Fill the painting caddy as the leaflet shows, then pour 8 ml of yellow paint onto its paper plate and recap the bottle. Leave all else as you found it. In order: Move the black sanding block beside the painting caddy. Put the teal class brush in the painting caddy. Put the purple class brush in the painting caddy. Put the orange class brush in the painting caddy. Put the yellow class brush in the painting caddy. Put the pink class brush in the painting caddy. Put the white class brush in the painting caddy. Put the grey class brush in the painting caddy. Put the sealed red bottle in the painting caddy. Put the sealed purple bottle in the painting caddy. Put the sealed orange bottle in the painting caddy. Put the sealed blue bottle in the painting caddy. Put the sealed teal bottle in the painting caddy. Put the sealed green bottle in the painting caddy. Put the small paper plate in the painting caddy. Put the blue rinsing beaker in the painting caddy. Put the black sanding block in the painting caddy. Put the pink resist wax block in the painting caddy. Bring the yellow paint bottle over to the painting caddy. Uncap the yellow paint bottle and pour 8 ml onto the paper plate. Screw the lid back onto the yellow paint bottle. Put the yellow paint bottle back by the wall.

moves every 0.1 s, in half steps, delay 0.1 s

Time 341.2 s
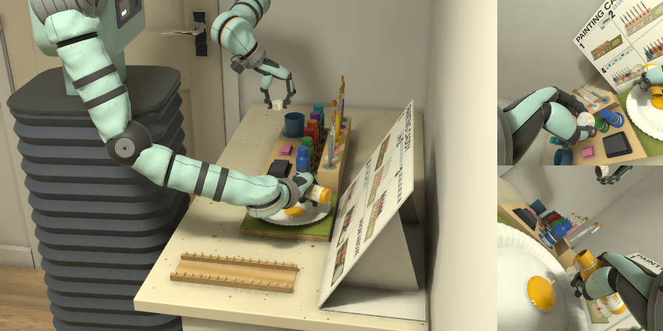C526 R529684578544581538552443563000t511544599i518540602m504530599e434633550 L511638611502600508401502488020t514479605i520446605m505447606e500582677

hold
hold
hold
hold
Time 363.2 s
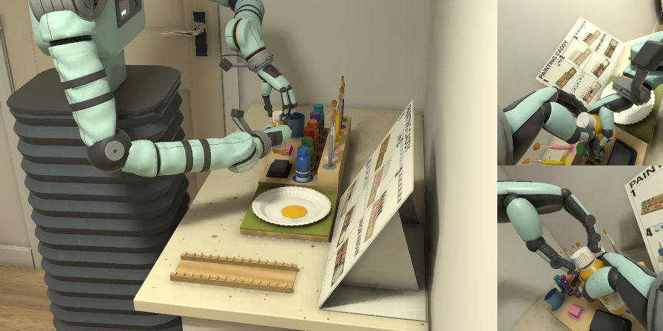C526 R511656623497516599600499504000t511544599i518540602m504530599e424636550 L511645612503600498421504561025t513481605i520444606m506443605e493594702

Lt500495500i500507500m500506500
Lt500496499i500503499m499502499
Lt501490498i499505498m499504498
Lt501483495i498507496m499506496
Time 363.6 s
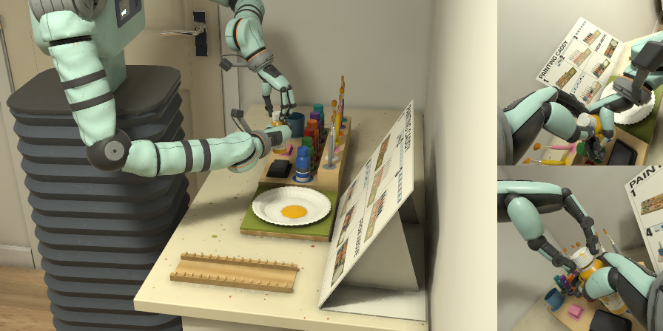C526 R511656623497516599600499504000t511544599i518540602m504530599e424636550 L511645612503600498421504561021t513480605i520447606m505446606e493594702

Li498508497m500507497
Rt506523484m500498499 Lt501482495i499510497m500508497
hold
Lm500509497
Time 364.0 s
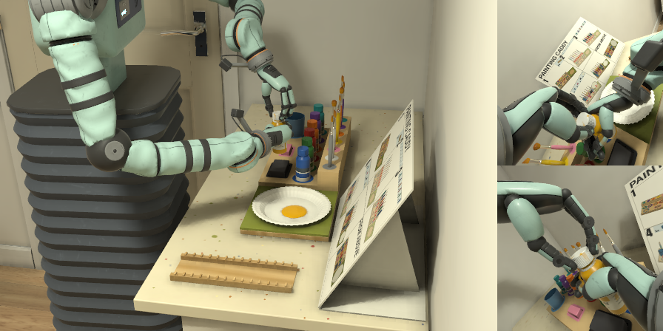C526 R511656623497516599600499504000t511544599i518540602m504530599e424636550 L511645612503600498421504561019t513478604i521447605m505446605e493594702

Li498510497
hold
Lt502481494i497511496m499509496
Lt504469487i496516493m499515493
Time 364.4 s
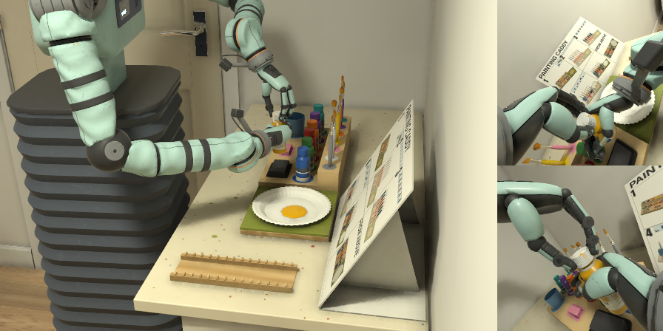C526 R511656623497516599600499504000t511544599i518540602m504530599e424636550 L511645612503600498421504561019t513478604i521448606m506446605e493594702

Lt505460479i496522490m499520489
Lt506460479
hold
Lt506461479m503518490
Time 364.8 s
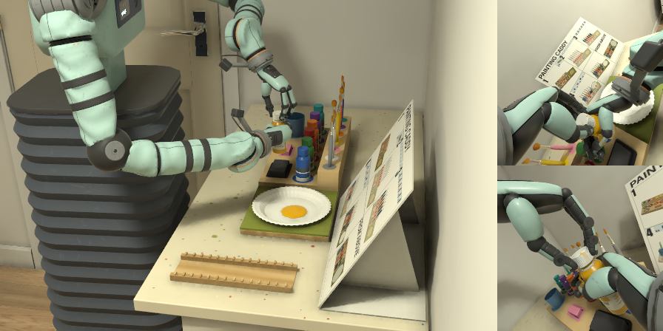C526 R511656623496516599600499504000t511544599i518540602m504530599e424635550 L511645612503600498421504562017t513477604i518447605m500448604e493595702

Li499523490m504517491
hold
Lt501461479
hold
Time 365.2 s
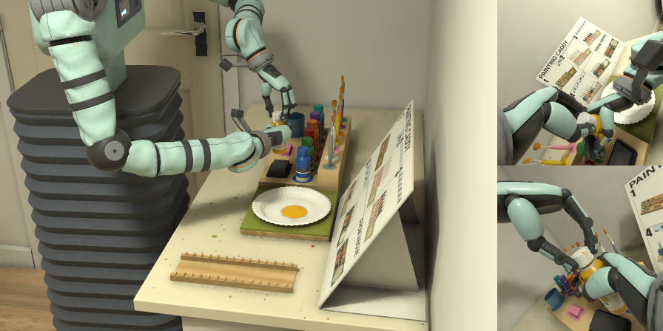C526 R511656623497516599600499504000t511544599i518540602m504530599e424636550 L511645612503600498421504561017t516477604i518447606m504448605e493594702

hold
Lt500461479
hold
hold
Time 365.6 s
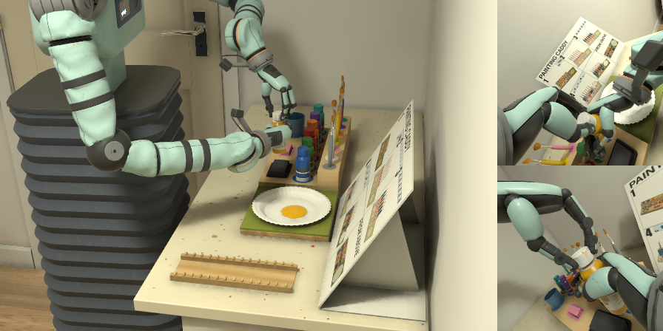C526 R511656623497516599600499503000t511544599i518540602m504530599e424636550 L511645612503600498421504561017t515477604i518447606m504448605e493595702

Lt500462479
L498496500500506500500
L498496500500516500500
L498496500500524500500
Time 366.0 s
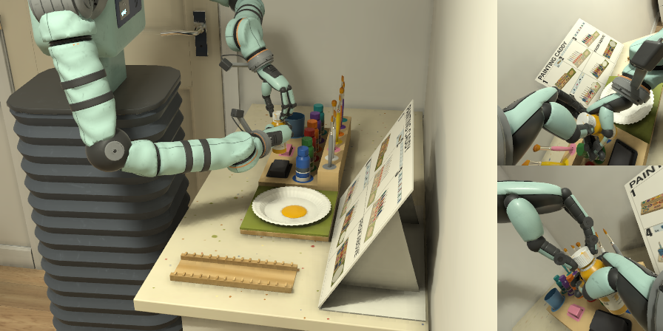C526 R511656623497516599600499503000t511544599i518540602m504530599e424636550 L511645612503600498423504564018t513477604i518447606m504447605e493594702

L498496500500530498500t501462480
L498496500502530498500
L498496502502526500500
L498496500500518500500
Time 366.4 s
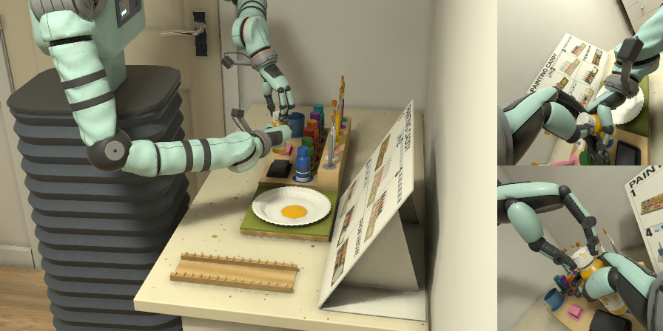C526 R511656623497516599600499503000t511544599i518540602m504530599e424635550 L511645612504600498438504579018t513477604i518447606m504447605e494591704

hold
hold
Lt499462480
hold
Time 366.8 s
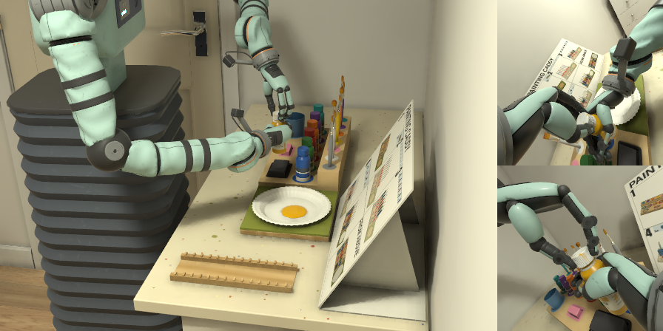C526 R511656623497516599600499503000t511544599i518540602m504530599e424636550 L511645612504600497442505582018t514477604i518447606m504447605e494589705

hold
hold
L498496500500508500500
L498496500500516500500
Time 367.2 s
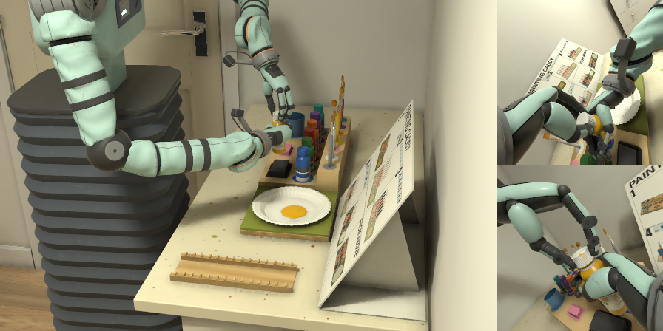C526 R511656623497516599600499503000t511544599i518540602m504530599e424636550 L511645612504600497443505582018t514477604i518447606m504447605e494589705

L498496500502522500500
L498496500502526500500t498462480
L498496500500524500500
L498496500500518500500
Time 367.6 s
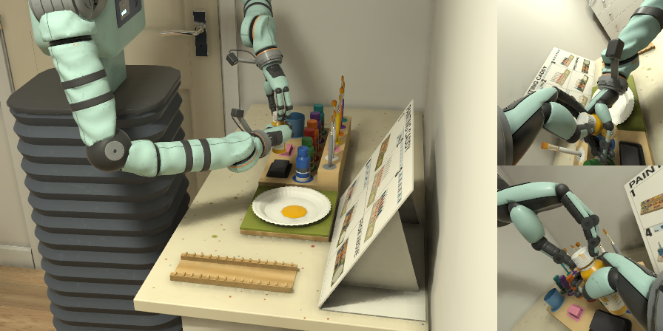C526 R511656623497516599600499503000t511544599i518540602m504530599e424636550 L511645612504600497457504590018t514477604i517447606m504447605e495586706

L498496500500510500500
hold
L498496500t496462480i499524489
hold
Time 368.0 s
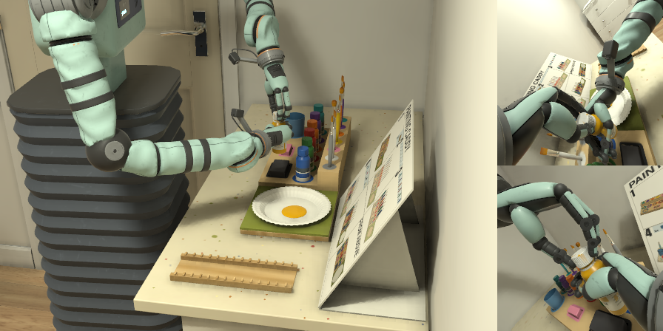C526 R511656623497516599600499503000t511544599i518540602m504530599e424636550 L511645612504600497462504592018t514477604i517447606m504447605e496584706

hold
Lt496462480i497522490
hold
hold
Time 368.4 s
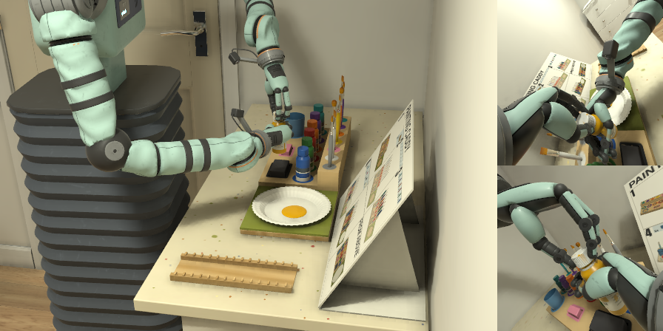C526 R511656623497516599600499503000t511544599i518540602m504530599e424636550 L511645612503600497462504592017t514477604i521448605m504447605e496584706

hold
hold
hold
hold
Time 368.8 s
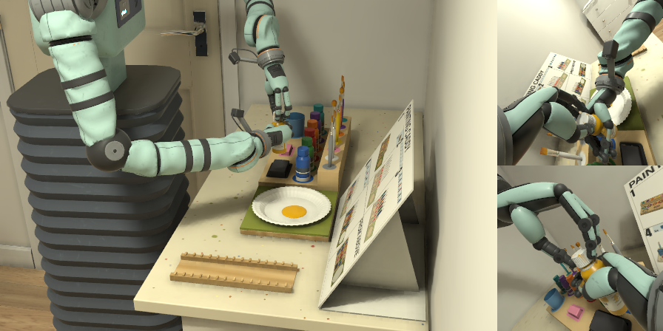C526 R511656623497516599600499503000t511544599i518540602m504530599e424636550 L511645612503600497462504592017t514477604i521449605m504447605e496584706

hold
L498496500500514500500
L498496500502526500500e511470495
L498496500502528498500
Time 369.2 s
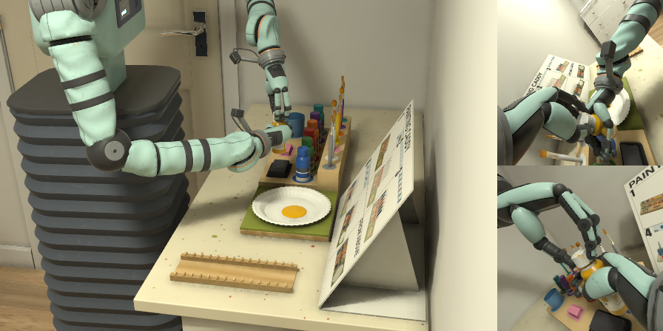C526 R511656623497516599600499503000t511544599i518540602m504530599e424636550 L511645612503600497467504594017t514477604i521449605m504447605e496583706

L498496500500524498500t495462480i495520491m500520489
L498496500500514500500
hold
L496496501500504500500i493518492m498519491
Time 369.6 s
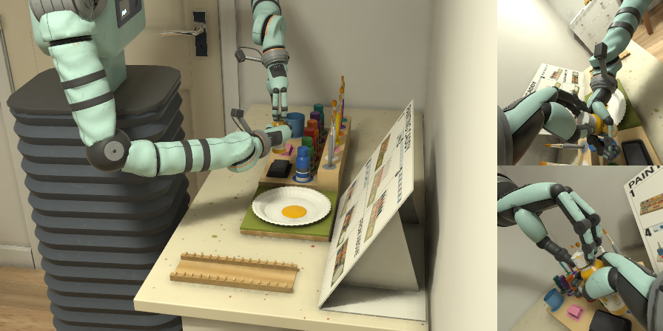C526 R511656623498516599600499503000t511544599i518540602m504530599e423636550 L511645612503600497479504598017t514477604i524450605m507446605e497579705

hold
hold
Lm496518490
hold
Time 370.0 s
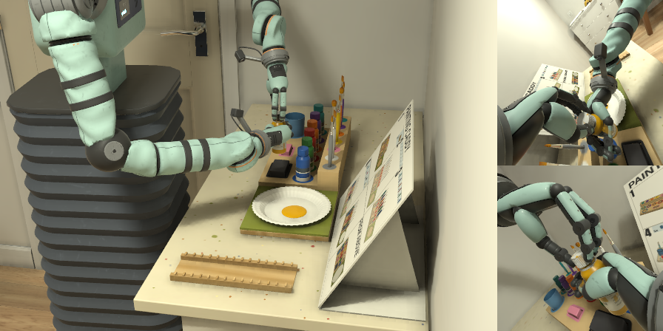C526 R511656623498516599600499502000t511544599i518540602m504530599e423636550 L511645612504600496479504598017t513477604i524451605m508446606e497579705

hold
hold
hold
Lt497462480
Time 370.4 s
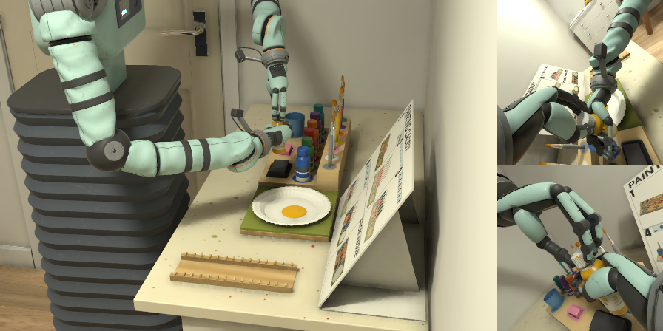C526 R511656623498516599600499502000t511544599i518540602m504530599e423636550 L511645612504600496479504598017t513477604i524451605m508446605e497579705

hold
hold
hold
hold
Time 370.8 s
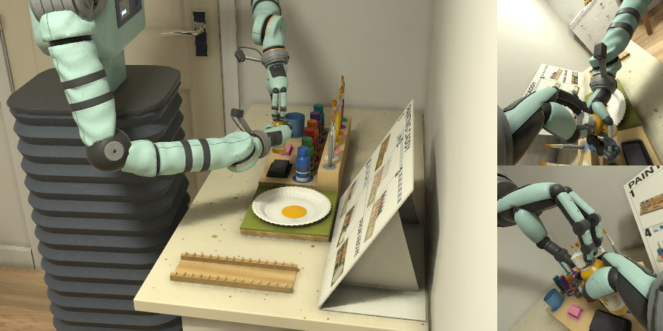C526 R511656623498516599600499503000t511544599i518540602m504530599e423636550 L511645612504600496479504598017t514477604i524451605m508446605e497579705

Lt497462480i492518492
hold
hold
Lt498462479m496520490
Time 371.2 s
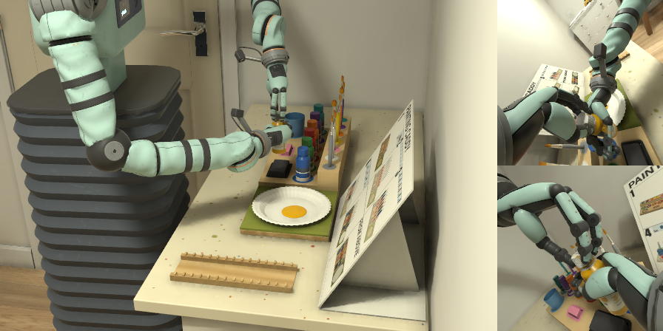C526 R511656623498516599600499503000t511544599i518540602m504530599e423636550 L511645612504600496480504598015t514477604i526453604m508446605e497579705

hold
hold
Lt499463480m499522488
Lm499523487
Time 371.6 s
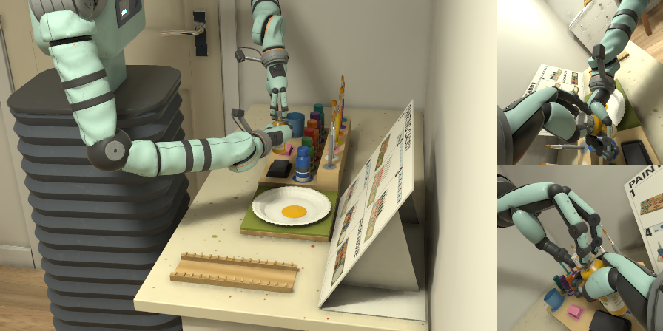C526 R511656623497516599600499503000t511544599i518540602m504530599e424635550 L511645612503600496480504598013t513476604i525454604m505445606e497579705

hold
Rt506523485i498481488
Li491515492
hold
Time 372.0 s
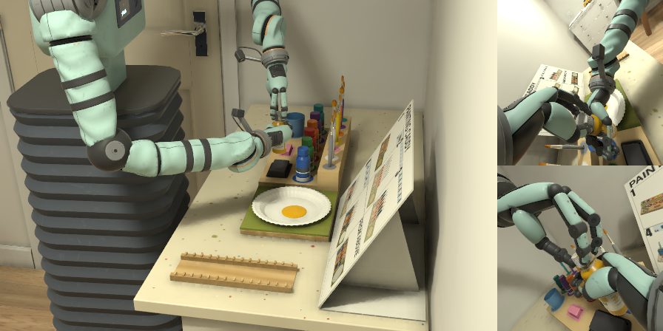C526 R511656623497516599600499503000t511544599i518540602m504530599e424635550 L511645612503600496480504598014t513476604i525454604m505445606e497579705

hold
hold
Lt500463480i492516491
hold
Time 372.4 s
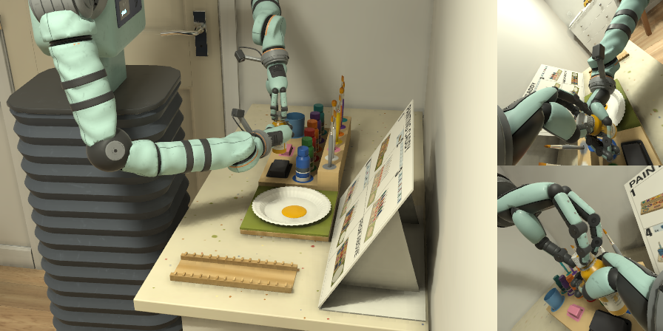C526 R511656623497516599600500503000t511544599i518540602m504530599e424635550 L511645612503600496480504598014t513476604i524454604m505445606e497579705

hold
Li497517492
hold
Lt504463481i500515493m498522488
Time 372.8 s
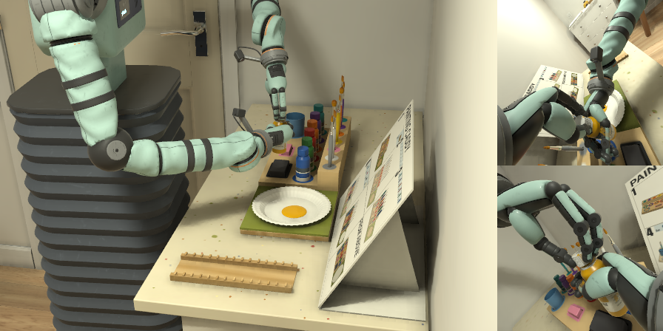C526 R512656623496516599600500504000t511545599i518540602m504530599e425635550 L510645611503600496481504598015t510476603i515452604m506446605e497579705

hold
hold
hold
Lt503463480i496514493m496521489
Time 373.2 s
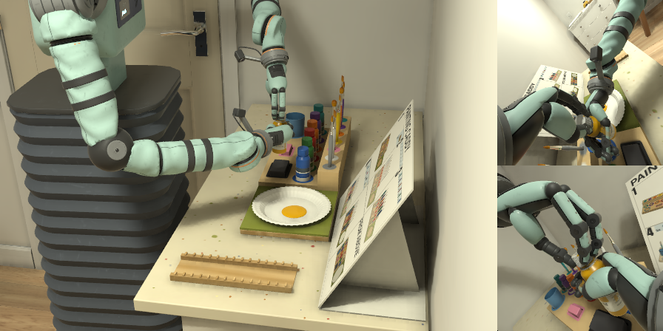C526 R511656623495516599600500505000t511545599i518540602m504530599e425635550 L511645612503600496481504598013t511476604i521454604m508445605e497579705

hold
hold
hold
Lt504464480i495510494m496523488
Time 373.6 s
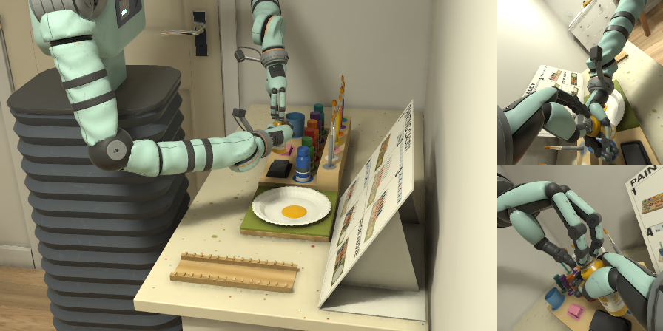C526 R511656623495516599600500505000t511545599i518540602m504530599e425635550 L511645612503600496481504598012t511475603i522457603m508444605e497579705

L502496502500498500500t503468484i495508496m496519491
L504496501500490500500t502473488i497505497m498517492
L506496501502482498500t504478491i499502499
L504496501502476498500t504481493i500501500m500516493
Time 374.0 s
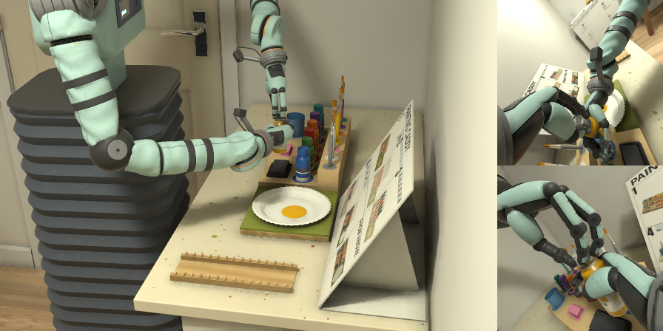C526 R512656623495516599600500505000t511545599i518540602m504530599e425635550 L510645611503600496476504597012t509474603i519456603m507443606e497580705

L504496501500474500500t504483495i499500501m498514495
L506496501500476500500t505484495i499499500m497513495
L506496501500482498500t505487496i500496501
L504496501500490498500t505487496m498515494
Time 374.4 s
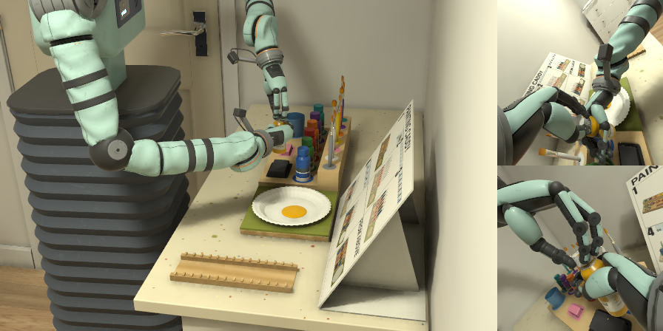C526 R511656623495516599600500505000t511545599i518540602m504530599e425635549 L510645611503600497460504592014t510475604i519455604m507443606e496584706

L504498503i500499500
hold
hold
hold
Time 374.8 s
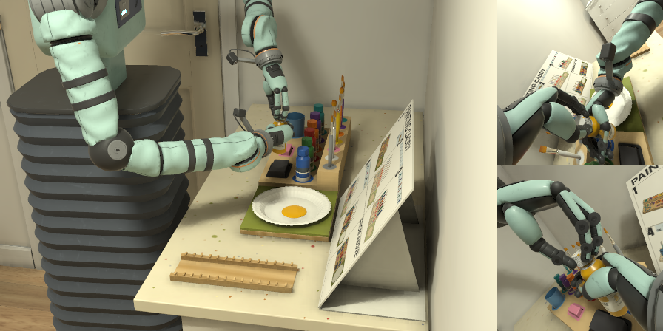C526 R511656623495516599600500505000t511545599i518540602m504530599e425635549 L511645611503600497458504591014t512475604i519454603m508444606e495585706

hold
Lt503487496
Lt502494499m498507498
Lt500501500i500499500m500500501
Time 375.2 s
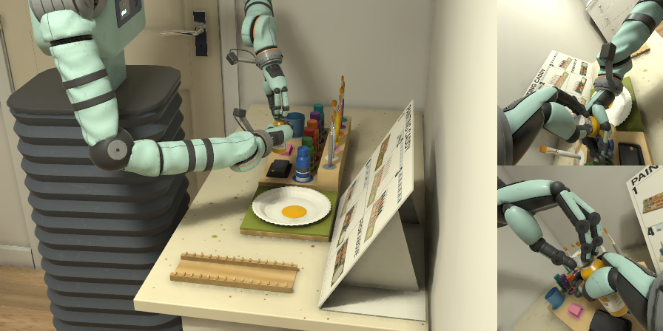C526 R511656623495516599600500505000t511545599i518540602m504530599e425635549 L511645611503600497458504591014t512475604i519455603m508444606e495585706

Lm500499500
Lt500501499i500498500m501498499
Lt500502500i500497500m500498499
Lt500503500i500495501m500497500
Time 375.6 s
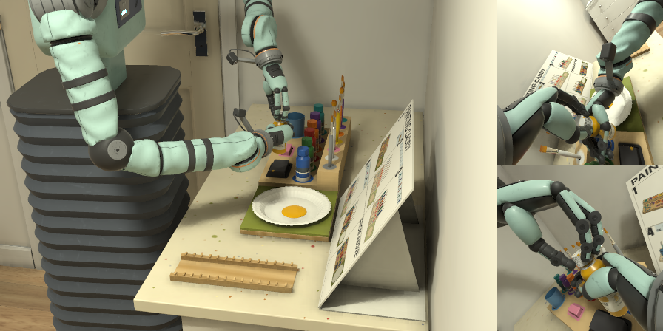C526 R511656623495516599600500505000t511545599i518540602m504530599e425635549 L511645611503600497458504591017t512477603i520454603m508441606e495585706

Lt500509501i501483502m499492500
Lt501514501i501474502m498488500
Li501471500m498491500
Li499487500
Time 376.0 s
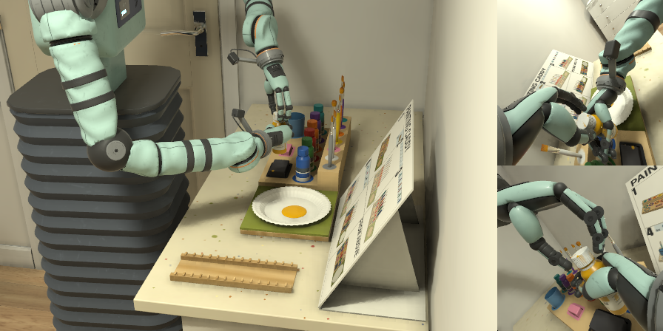C526 R511656623496516599600499505000t511545599i518540602m504530599e424635550 L511645612504600497458504591042t512488605i521434605m507432606e496584706

Li499499500
Li499505501
L496488501
L496474501
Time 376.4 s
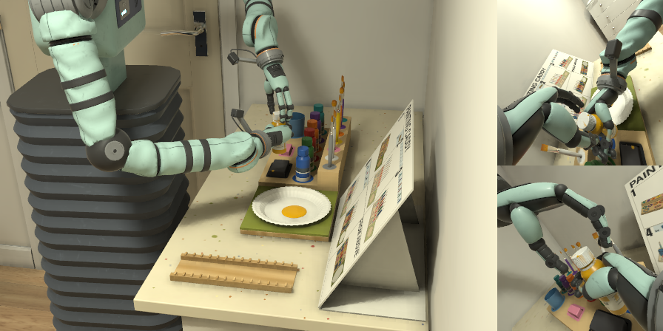C526 R511656623497516599600499504000t511545599i518540602m504530599e424636550 L511644612503600497458504591051t513492605i520428605m506429606e495585706

L498466500
L498466500
L498476500
L498488500
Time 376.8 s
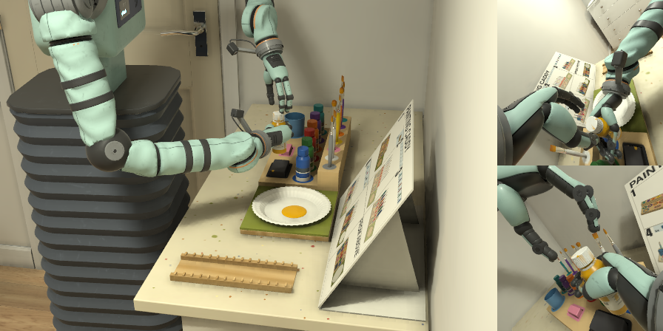C526 R511656623497516599600499504000t511545599i518540602m504530599e424636550 L511638612504600497458504591051t513492605i520429606m506429606e496581707

hold
hold
L498498500500502500500m500501500
L498498500500508500500
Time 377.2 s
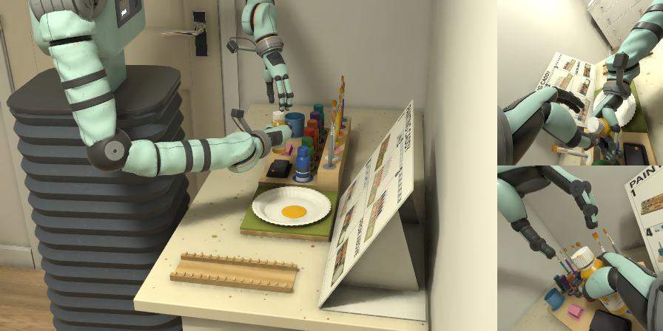C526 R511656623497516599600499504000t511545599i518540602m504530599e424636550 L511638612503600497458504591051t513492605i520429606m506429606e497580707

L498498502500516500500t500495500i500502500m499503499
L496498502500518502500t500498500
L498498500500516502500t500498500i500501500e507478495
L498498500500510500500t500492499i500504499m500505499
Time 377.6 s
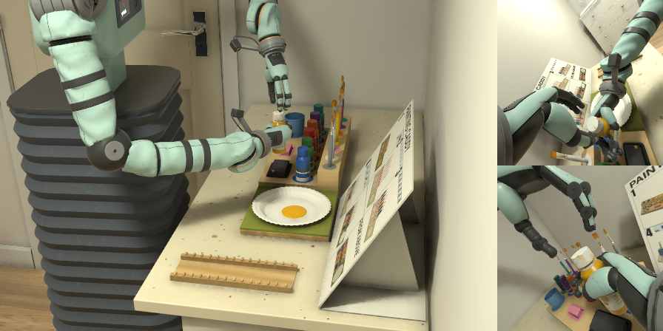C526 R511656623497516599600499504000t511545599i518540602m504530599e424636550 L511638612502600497468504595046t513490605i520431606m505432605e497578707

Lt500499500i500501500m500501500
Lt500493499i500504500m500503500
Lt500502500i500501500m500499501
hold
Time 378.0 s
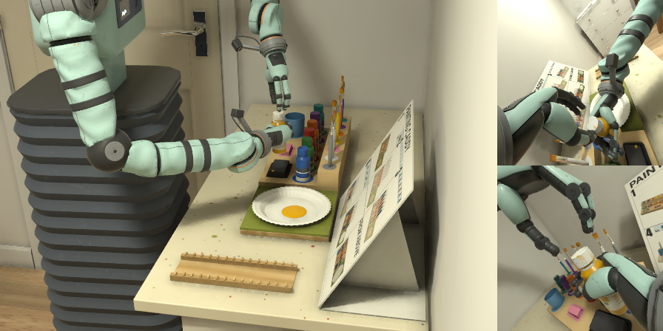C526 R511656623497516599600499504000t511545599i518540602m504530599e424636550 L511638612502600497471504596038t513485604i520434605m505435605e498576707

Li500499500
hold
hold
hold
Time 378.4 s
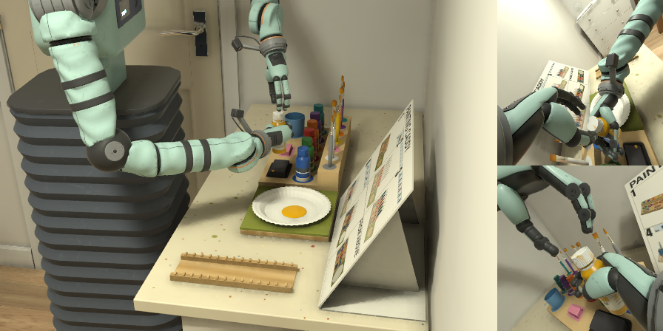C526 R511656623497516599600499504000t511545599i518540602m504530599e424636550 L511638612502600497471504596041t513488604i520434605m505434605e498576707

L498510498
L498524498
L500528498
L500526498
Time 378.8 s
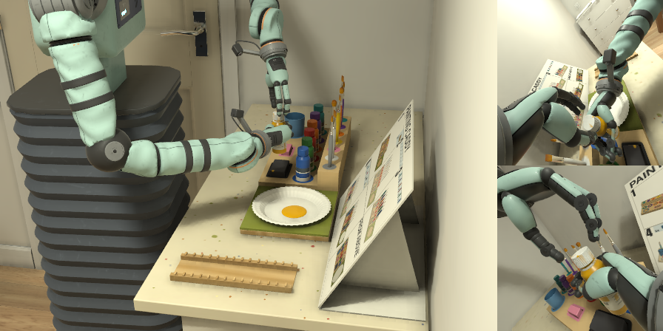C526 R511656623497516599600499504000t511545599i518540602m504530599e424636550 L511642612502600497471504596042t513488604i520434605m505434605e497578706

L498514498498500500500
hold
L498498500500500500500
Lt500497500i500503500m500503500
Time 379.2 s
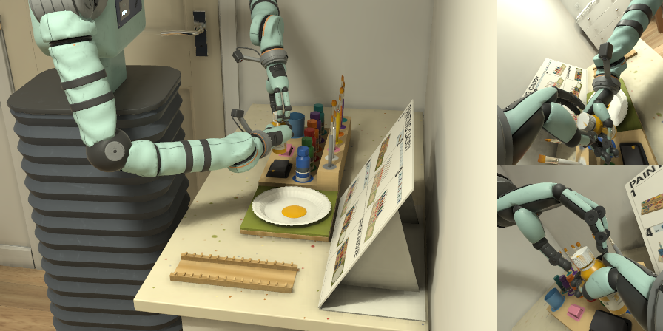C526 R511656623497516599600499504000t511545599i518540602m504530599e424636550 L511645612502600496471504596042t513488604i520434605m505434605e497581706

Lt500495500i500505500m500505500
Lt500495500i500505500m500505500
Lt500496500i500505500m500505500
Lt500496500i500505500m500505500
